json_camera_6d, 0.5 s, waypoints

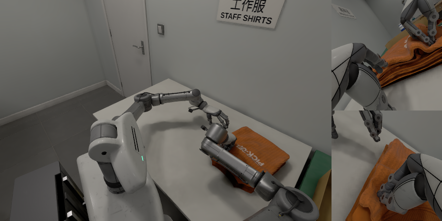R 322 205 901, 6 76 65, 85 -38 37, 0, tips 18 48 132, 26 53 135, 6 44 131, -11 51 131. L 337 98 1032, 42 87 25, -63 9 77, 92, tips 10 2 135, 25 -110 136, 6 -103 135, -12 -100 133. Base. Camera 792, -2 -78 -63
{"right": {"position": [0.322, 0.205, 0.901], "rotation": [-0.526, -0.527, 0.667, 0.848, -0.381, 0.368], "gripper": 0.000, "thumb": [0.018, 0.048, 0.132], "index": [0.026, 0.053, 0.135], "middle": [0.006, 0.044, 0.131], "ring": [-0.011, 0.051, 0.131]}, "left": {"position": [0.337, 0.098, 1.032], "rotation": [-0.648, 0.483, -0.589, -0.632, 0.089, 0.770], "gripper": 0.092, "thumb": [0.010, 0.002, 0.135], "index": [0.025, -0.110, 0.136], "middle": [0.006, -0.103, 0.135], "ring": [-0.012, -0.100, 0.133]}, "base": [0.000, 0.000, 0.000]}

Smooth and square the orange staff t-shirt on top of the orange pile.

{"right": {"position": [0.323, 0.199, 0.897], "rotation": [-0.525, -0.528, 0.667, 0.848, -0.386, 0.362], "gripper": 0.000, "thumb": [0.022, 0.079, 0.114], "index": [0.018, 0.029, 0.123], "middle": [0.005, 0.039, 0.128], "ring": [-0.011, 0.052, 0.131]}, "left": {"position": [0.335, 0.095, 1.030], "rotation": [-0.635, 0.491, -0.596, -0.646, 0.086, 0.759], "gripper": 0.087, "thumb": [0.011, -0.002, 0.134], "index": [0.025, -0.104, 0.135], "middle": [0.006, -0.099, 0.135], "ring": [-0.011, -0.101, 0.131]}, "base": [0.000, 0.000, -0.001]}
